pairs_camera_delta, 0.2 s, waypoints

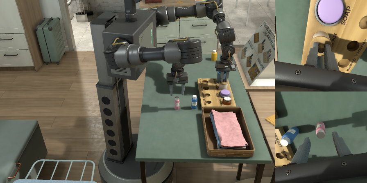R 218 8 1691, 6 83 56, -100 6 1, 51. L 517 -68 1821, 6 83 56, -100 1 9, 15. Base. Camera 1081, -6 -83 -56

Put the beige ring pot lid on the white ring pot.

R: position x=+0 y=+0 z=+0 rotation rx=+0.0 ry=+0.0 rz=-0.1 | L: position x=+0 y=+2 z=+1 grip=-4 | base forward=+0 left=+0 turn_left=+0.0
